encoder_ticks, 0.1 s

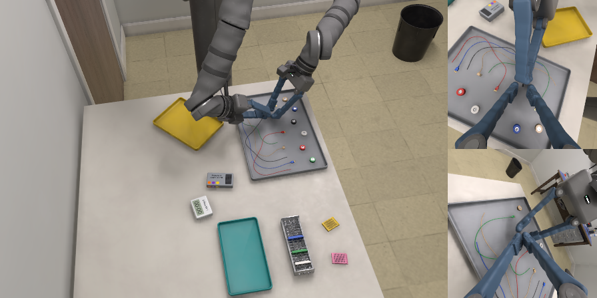R joints 100 -19 144 99 70 112 94, 509 -131 53, 11 81 -57, 50 45 74, 0. L joints 62 17 -75 85 -120 79 -61, 512 -99 42, -8 -53 -85, -99 14 1, 20. Camera 1207 -717 1061, -52 32 -80, 56 83 -3
3186,1831,3682,3175,2839,3318,3122,0,2749,2239,1191,3010,679,2945,1359,20

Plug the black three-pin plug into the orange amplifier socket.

3186,1831,3682,3175,2839,3319,3123,0,2787,2184,1171,2872,780,3032,1194,20
